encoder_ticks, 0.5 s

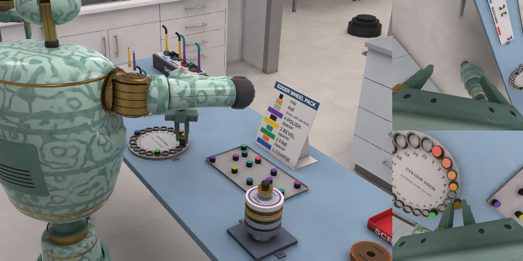R joints 84 47 -97 113 106 -95 77, 413 -199 69, -1 0 -100, 34 -94 0, 19. L joints 156 74 -134 95 153 -131 78, 394 483 336, 0 0 -100, 23 -97 0, 110. Torso joints 386. Base. Camera -941 -879 911, 80 37 -47, 42 -91 0
3002,2579,945,3330,3256,962,2919,19,3821,2890,519,3129,3790,560,2930,110,386,0,0,2048

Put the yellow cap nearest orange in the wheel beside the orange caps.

2989,2546,940,3313,3233,976,2962,0,3820,2890,519,3128,3790,561,2929,110,386,0,0,2048
